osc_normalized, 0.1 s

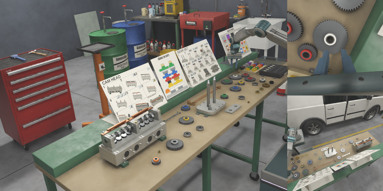R -84 -628 97, 0 1 -100, 41 -91 0, 25. Base. Camera 2082 468 906, -64 -65 -40, -68 73 -9

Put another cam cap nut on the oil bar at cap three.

[-0.165, -0.014, -0.019, 0.001, 0.000, 0.058, 0.54, 0.000, 0.000, 0.000]
